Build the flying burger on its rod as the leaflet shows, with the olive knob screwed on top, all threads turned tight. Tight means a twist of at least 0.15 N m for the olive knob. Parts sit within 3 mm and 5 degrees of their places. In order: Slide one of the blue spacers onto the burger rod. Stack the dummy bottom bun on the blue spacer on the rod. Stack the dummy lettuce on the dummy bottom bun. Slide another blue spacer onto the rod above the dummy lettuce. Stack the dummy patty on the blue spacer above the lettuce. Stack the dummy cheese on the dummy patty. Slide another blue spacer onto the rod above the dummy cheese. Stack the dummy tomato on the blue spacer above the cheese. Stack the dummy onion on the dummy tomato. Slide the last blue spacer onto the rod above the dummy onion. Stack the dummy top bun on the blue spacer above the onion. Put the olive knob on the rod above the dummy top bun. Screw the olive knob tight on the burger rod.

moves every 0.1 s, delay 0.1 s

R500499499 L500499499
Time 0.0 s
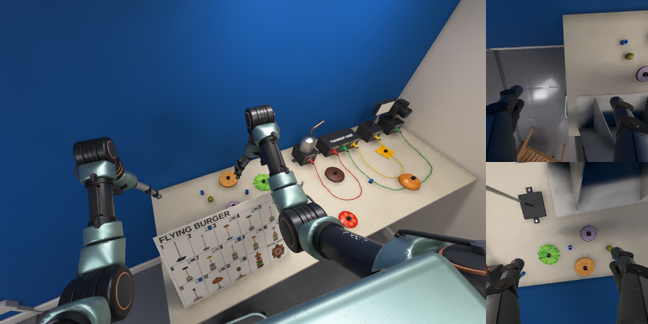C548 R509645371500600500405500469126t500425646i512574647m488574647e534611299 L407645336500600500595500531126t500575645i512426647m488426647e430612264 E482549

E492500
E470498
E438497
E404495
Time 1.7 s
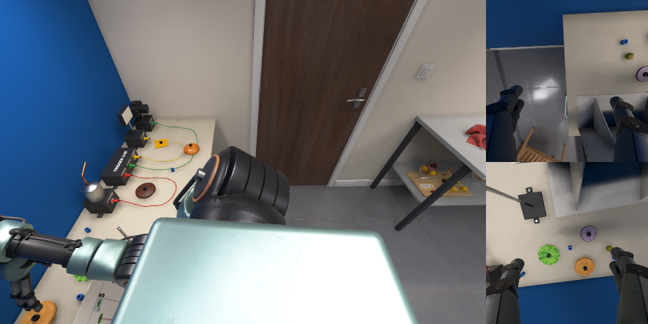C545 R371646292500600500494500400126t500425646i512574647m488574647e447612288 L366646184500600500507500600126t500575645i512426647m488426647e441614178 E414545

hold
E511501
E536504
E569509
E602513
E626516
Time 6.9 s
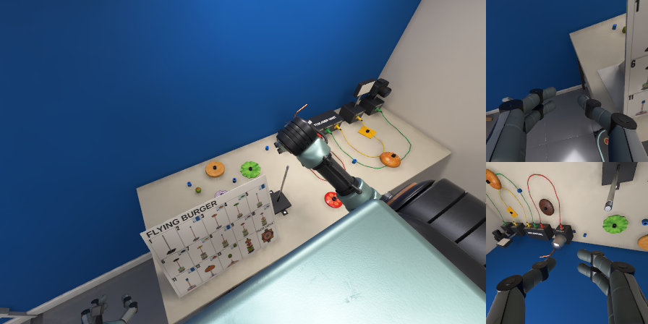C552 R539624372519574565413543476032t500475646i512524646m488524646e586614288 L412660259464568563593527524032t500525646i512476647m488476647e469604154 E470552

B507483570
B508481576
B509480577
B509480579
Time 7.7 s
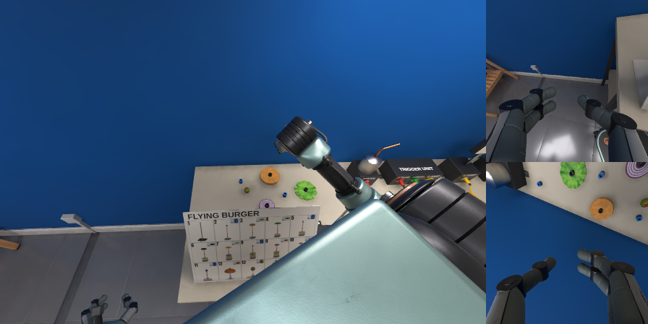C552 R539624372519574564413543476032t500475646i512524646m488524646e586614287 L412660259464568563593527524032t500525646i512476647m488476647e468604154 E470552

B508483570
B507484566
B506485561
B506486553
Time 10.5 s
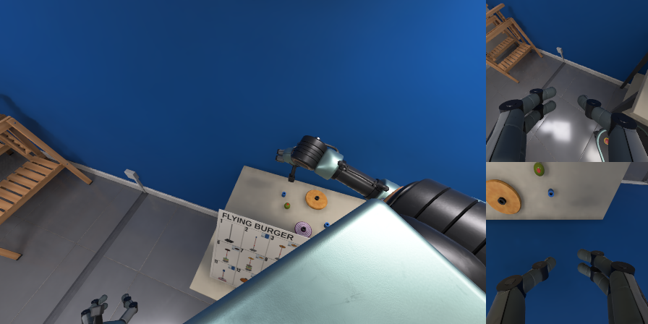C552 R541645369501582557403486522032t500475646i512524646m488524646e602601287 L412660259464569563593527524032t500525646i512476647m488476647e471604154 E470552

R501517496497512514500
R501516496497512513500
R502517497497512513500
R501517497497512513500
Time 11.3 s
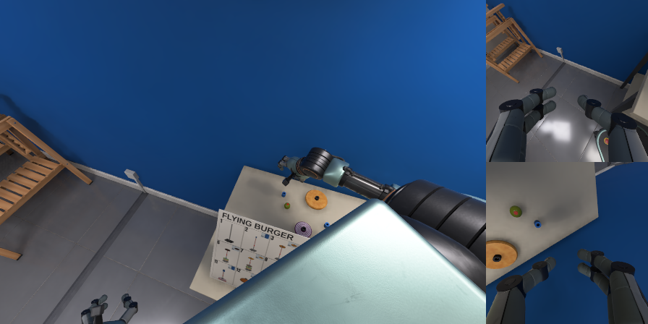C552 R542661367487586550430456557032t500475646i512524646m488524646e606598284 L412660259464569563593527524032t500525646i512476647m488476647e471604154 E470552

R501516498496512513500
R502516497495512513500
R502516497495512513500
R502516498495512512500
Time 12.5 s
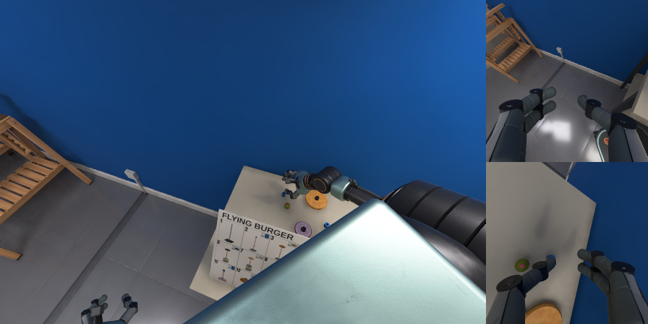C552 R544683364464583543502455589032t500475646i512524646m488524646e604602278 L412660259464569563593527524032t500525646i512476647m488476647e471604154 E470552

R501514498493512512500
R501512498493512511500
R501510498492511510500
R501508499492510509500
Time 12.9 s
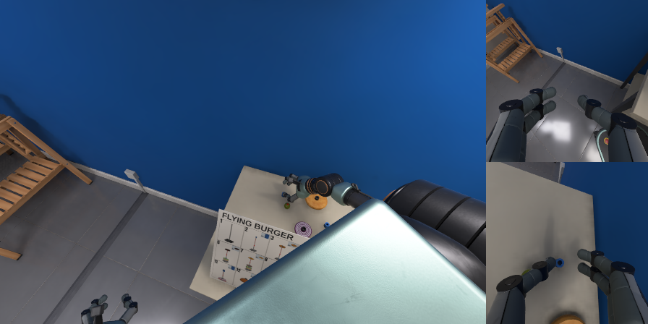C552 R545689364457580541525467591032t500475646i512524646m488524646e602605277 L412660259464569563593527524032t500525646i512476647m488476647e471604154 E470552

R500505499494508507500
R500503499495505505500
hold
R500499499499501500500
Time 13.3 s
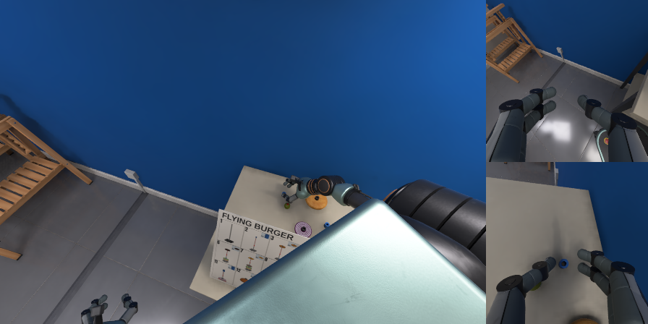C552 R545692363454580538537478590032t500475646i512524646m488524646e600606277 L412660259464569563593527524032t500525646i512476647m488476647e471604154 E470552

hold
hold
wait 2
R499500500
R498500500
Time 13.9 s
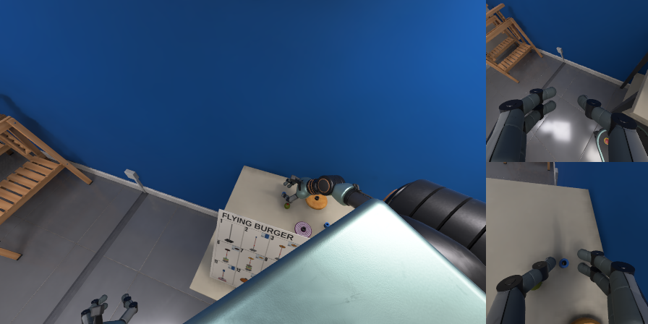C552 R545691363454580538538478590032t500475646i512524646m488524646e600606277 L412660259464569563593527524032t500525646i512476647m488476647e471604154 E470552

hold
hold
hold
R497505500t500502499i500499500m500499500
R495511500t500510497i500494498m500494498
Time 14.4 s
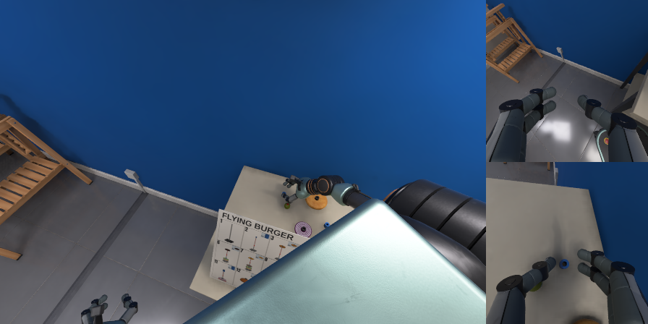C552 R545692363454580538538478590032t500475646i512524646m488524646e600607277 L412660259464569563593527524032t500525646i512476647m488476647e471604154 E470552

R496513500t500503500i500499500m500499500
R498512500t500509497i500493498m500493498
R498511500t500498501i500499501m500499501
R499509499t500503500i500497500m500497500
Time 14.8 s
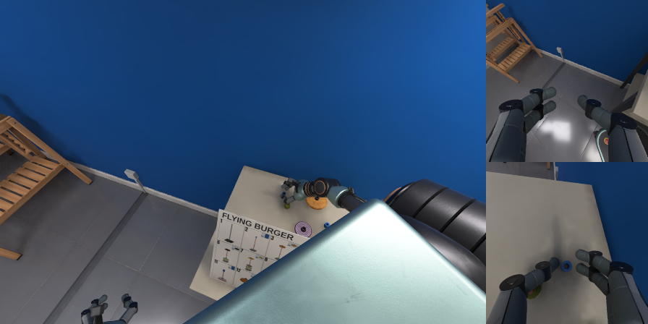C552 R543697364454580538538478590022t500481644i512520646m488520646e595611277 L412660259464569563593527524032t500525646i512476647m488476647e471604154 E470552

R499505499t500496502i500503501m500503501
Ri500501501m500501501
hold
hold
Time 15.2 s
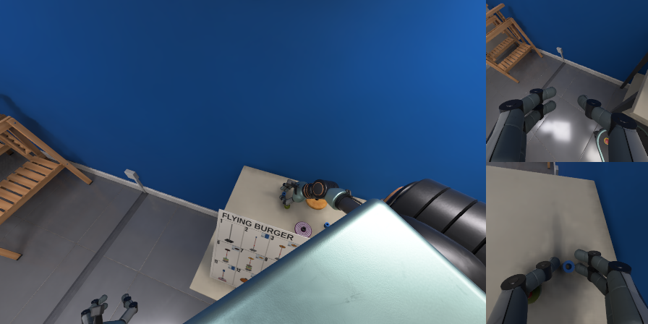C552 R543700364454580538538478590023t500480645i512520646m488520646e593612277 L412660259464569563593527524032t500525646i512476647m488476647e471604154 E470552

R501500500t500504500i500495500m500495500
R502502500
R501502500t500505500i500495500m500495500
R500501499t500504500i500495500m500495500
R500500499t500502500i500499500m500499500
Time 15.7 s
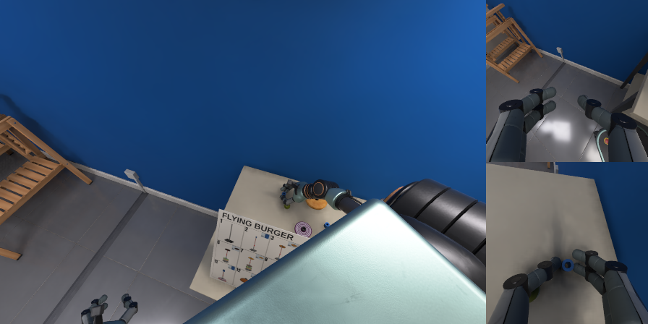C552 R543701364454580538538478590015t500483645i512515647m488516647e592613277 L412660259464569563593527524032t500525646i512476647m488476647e471604154 E470552

R500500499t500502499i500498499m500497499
Rt500504498i500497498m500496498
hold
Rt500505498i500497499m500495498
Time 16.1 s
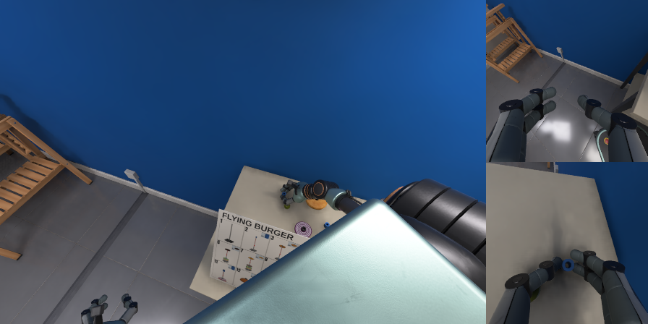C552 R544701364454580539538478590011t500485645i512512646m488515647e592613277 L412660259464568563593527524032t500525646i512476647m488476647e471604154 E470552

R499497500t500504499m500494498
R499493500
R500487499
R500481498500497500500
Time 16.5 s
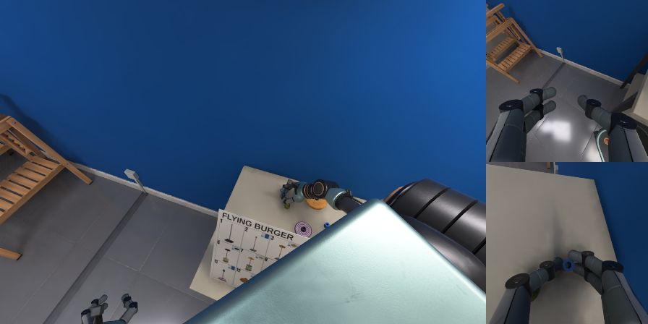C552 R543700364454580539538478590009t500486645i512510645m488515647e593612277 L412660259464569563593527524032t500525646i512476647m488476647e471604154 E470552

R498476497500494500500
R492468492500489500500
R486461487500485501500
R479458482500483501500
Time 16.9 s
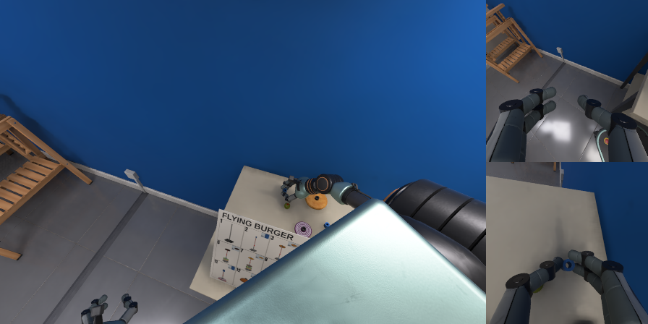C552 R542690362451580534529478593009t500486645i512509645m488514646e600606278 L412660259464568563593527524032t500525646i512476647m488476647e471604154 E470552

R474460479500482500500
R471463477500482500500
R468463476500481500500
R469465475500481500500
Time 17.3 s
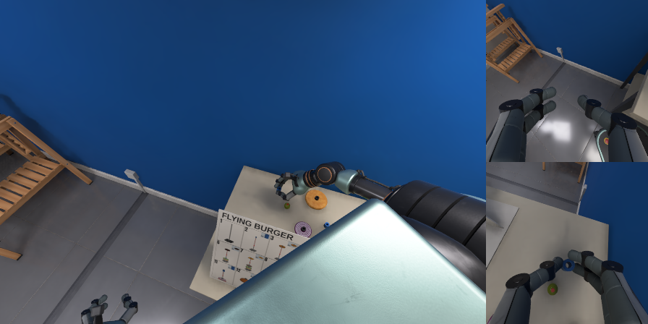C552 R532673353444580521504478597009t500486645i512509645m488514646e609595283 L412660259464568563593527524032t500525646i512476647m488476647e471604154 E470552

R470466475500482501500
R471465473499482501500
R472465472499481500500
R475465471500481500500
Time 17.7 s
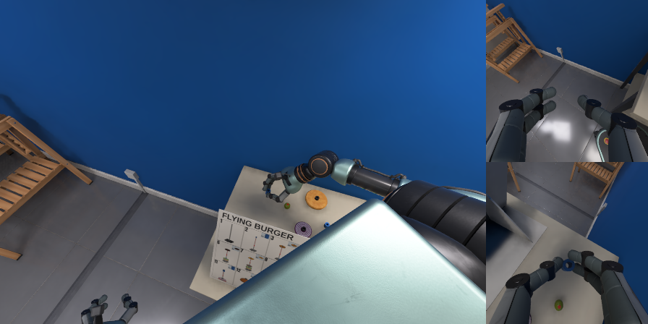C552 R519658342440580505478478595009t500486645i512509645m488514646e610591287 L412660259464569563593527524032t500525646i512476647m488476647e471604154 E470552

R476463469500482501500
R479463468500482500500
R481462467500482500500
R484464469499484500500
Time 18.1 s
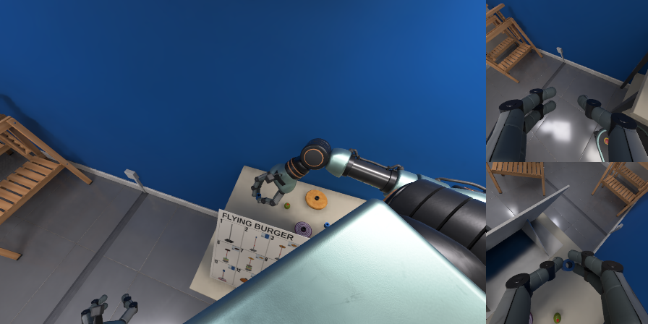C552 R509642329441580488453478585009t500486645i512509645m488514646e609591291 L412660259464569563593527524032t500525646i512476647m488476647e471604154 E470552

R487467472499486500500
R490475479500489501500
R493483486500492501500
R496491493
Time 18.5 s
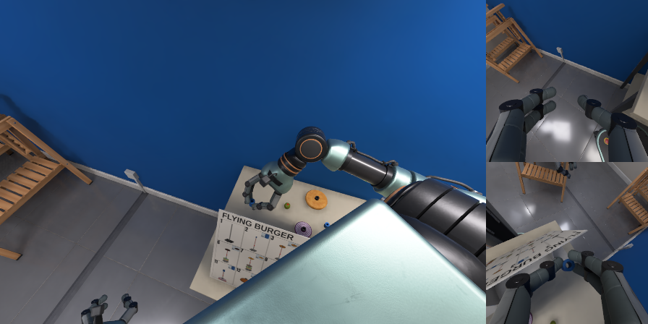C552 R504629317445580476436478574009t500486645i512509645m488514646e605595294 L412660259464569563593527524032t500525646i512476647m488476647e471604154 E470552

R499496497499498500500
hold
R500500500
hold
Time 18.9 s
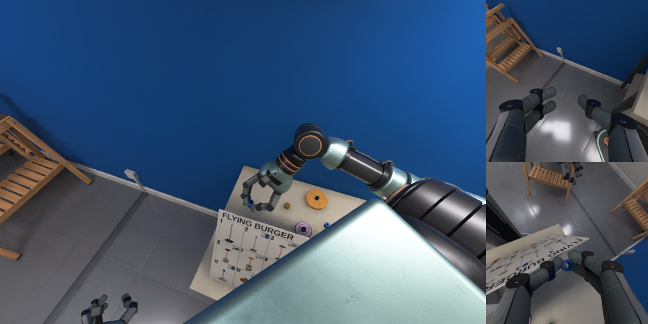C552 R503626315446580473433478571009t500486645i512509645m488514646e603597294 L412660259464569563593527524032t500525646i512476647m488476647e471604154 E470552

hold
B496497500
B490492500
B483485500
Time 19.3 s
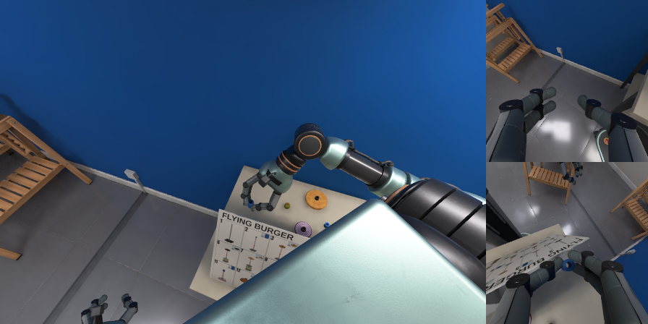C552 R503627315446580473433478571009t500486645i512509645m488514646e604597294 L412660259464569563593527524032t500525646i512476647m488476647e472604154 E470552

B476479500
B470474500
B464469499
B460466499
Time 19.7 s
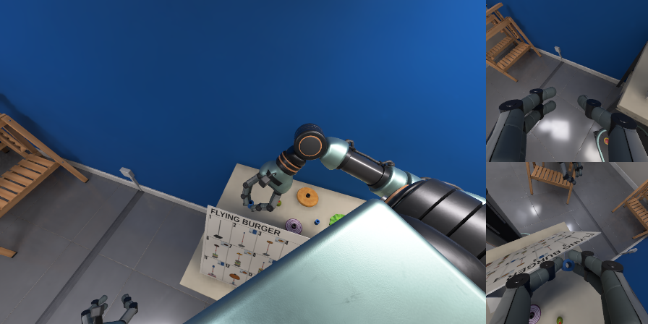C552 R504627314446580473433478571009t500486645i512509645m488514646e605597293 L413660258464569563593527524032t500525646i512476647m488476647e473603153 E470552

B455462500
B452459500
B450457500
B448456499
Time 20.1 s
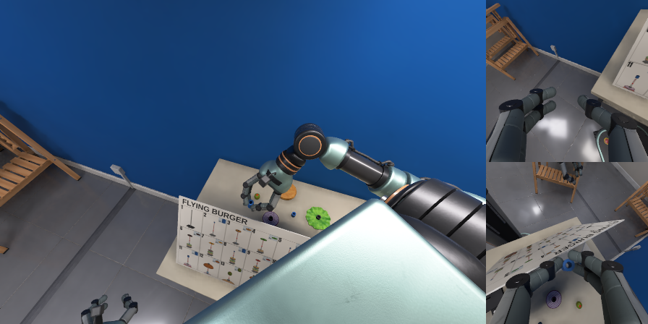C552 R503627315446580473433478571009t500486645i512509645m488514646e604597294 L412660259464569563593527524032t500525646i512476647m488476647e472604154 E470552

B447455499
B447455500
B449456500
B450458500
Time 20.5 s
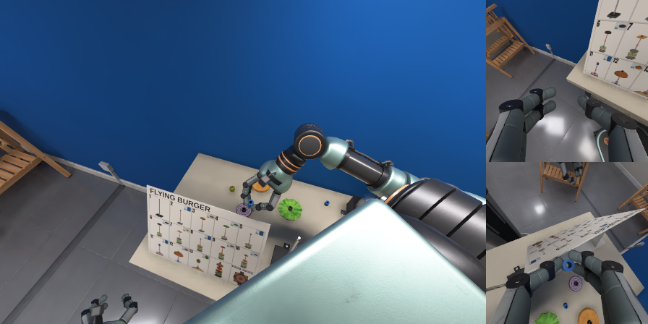C552 R503627315446580473433478571009t500486645i512509645m488514646e606597293 L412660259464568563593527524032t500525646i512476647m488476647e474604153 E470552

B453460499
B457463499
B463468500
B468473500
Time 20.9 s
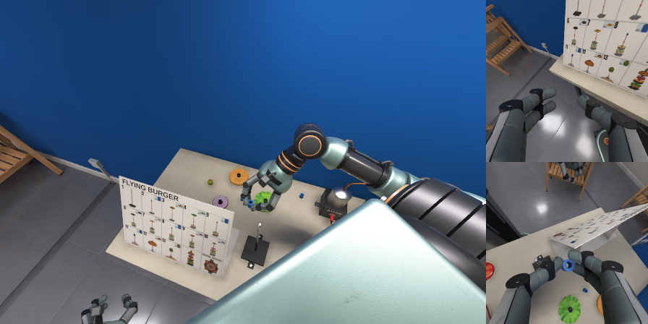C552 R503627315445580473433478571009t500486645i512509645m488514646e604597294 L412659259463568563593527524032t500525646i512476647m488476647e473604154 E470552

B475479500
B480483500
B487489500
B495495500
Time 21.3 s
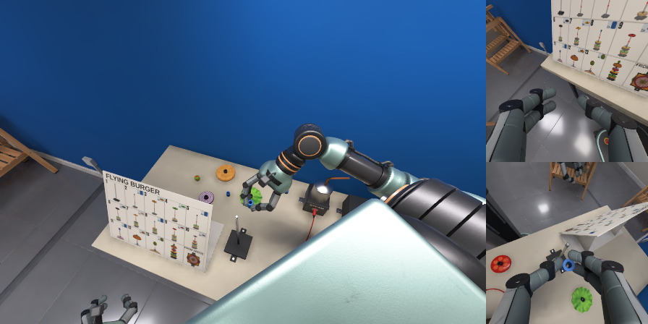C552 R503627315446580473433478571009t500486645i512509645m488514646e602597294 L411659259463568563593527524032t500525646i512476647m488476647e469604154 E470552

hold
hold
hold
hold
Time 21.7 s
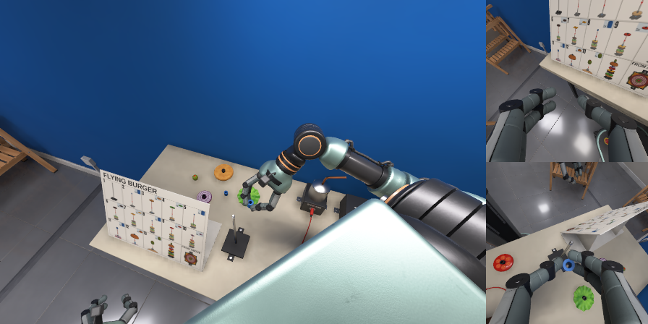C552 R503627315446580473433478571009t500486645i512509645m488514646e603597294 L412660259464568563593527524032t500525646i512476647m488476647e471604154 E470552

hold
hold
hold
hold
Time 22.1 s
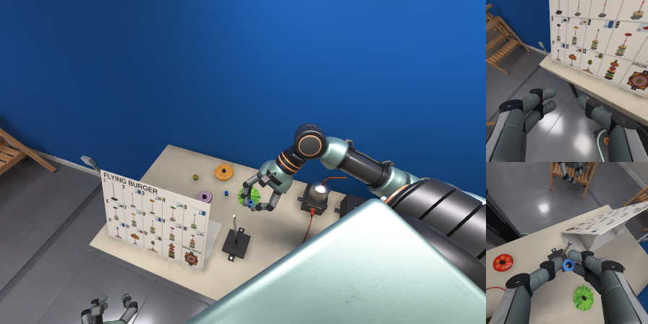C552 R503627315446580473433478571009t500486645i512509645m488514646e603597294 L412660259464568563593527524032t500525646i512476647m488476647e471604154 E470552

hold
hold
R492501496
R484503492
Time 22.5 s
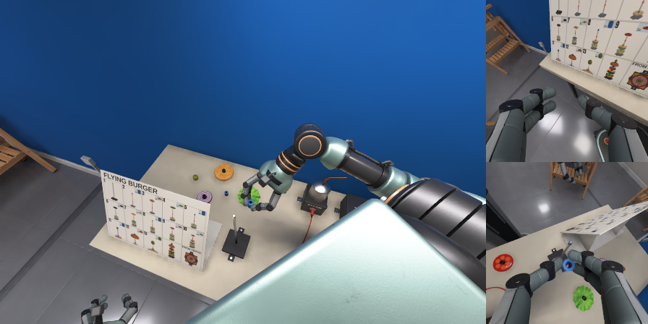C552 R503627315446580473433478571009t500486645i512509645m488514646e603597294 L412660259464569563593527524032t500525646i512476647m488476647e471604154 E470552

R477505489
R476505489
R480504491
R487504493
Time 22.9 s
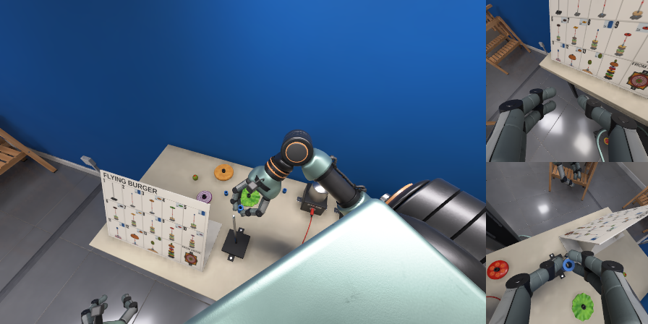C552 R495629311445579473433478571009t500486645i512509645m488514646e582618283 L412660259464569563593527524032t500525646i512476647m488476647e471604154 E470552

R494504496
R498504498
R500505499
R500505499
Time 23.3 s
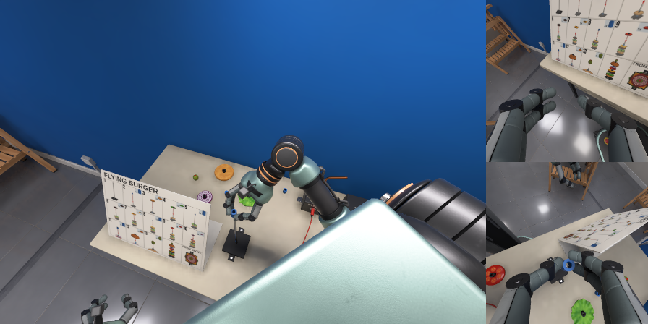C552 R491631310446580473433478571009t500486645i512509645m488514646e571624276 L412660259464569563593527524032t500525646i512476647m488476647e471604154 E470552

R499505499
R499505500
R500503500
hold
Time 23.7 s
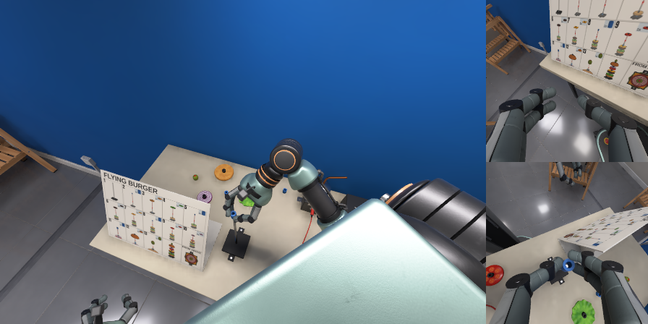C552 R491633310446580473433478571009t500486645i512509645m488514646e570624274 L412660259464569563593527524032t500525646i512476647m488476647e471604154 E470552

hold
hold
R500507499
R500515499
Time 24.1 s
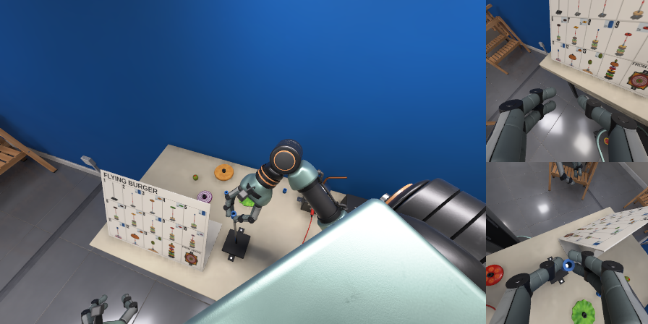C552 R491634310446580473433478571009t500486645i512509645m488514646e571624274 L412660259464569563593527524032t500525646i512476647m488476647e471604154 E470552

R500520498
R500523499
R500530499
R500537499
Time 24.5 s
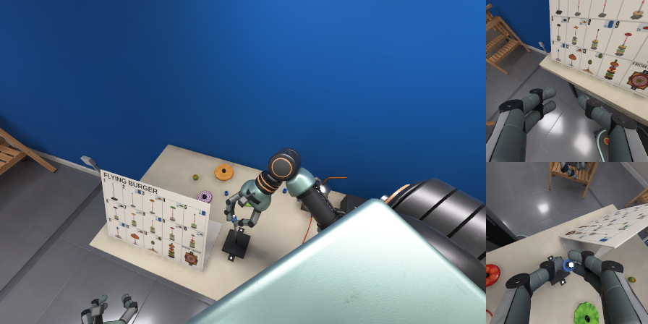C552 R491642309446580473433478571008t500486645i512509645m488514646e570625269 L412660259464569563593527524032t500525646i512476647m488476647e471604154 E470552

R500542499
R500544499
R500546499
R500546499
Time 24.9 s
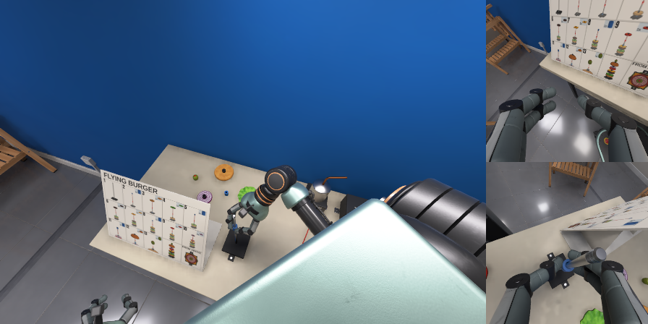C552 R491660309446579473433478571008t500486645i512509645m488514646e568625261 L412660259464569563593527524032t500525646i512476647m488476647e471604154 E470552

R500546500
R500545500t500502500m500493498
R500545500
R500541499t500503499
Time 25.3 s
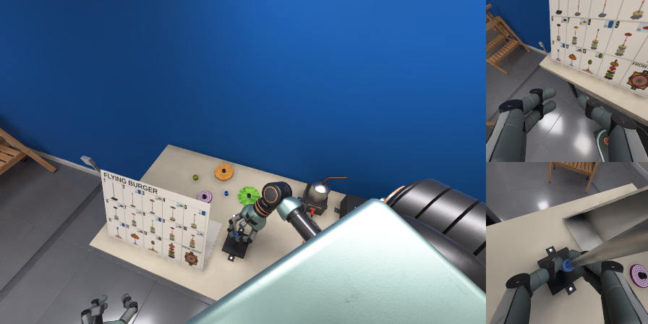C552 R491680309446579473433478571009t500486645i512509645m488514646e565626258 L412660259464569563593527524032t500525646i512476647m488476647e471604154 E470552

R500533499
R500525499
R500516499
R500510499
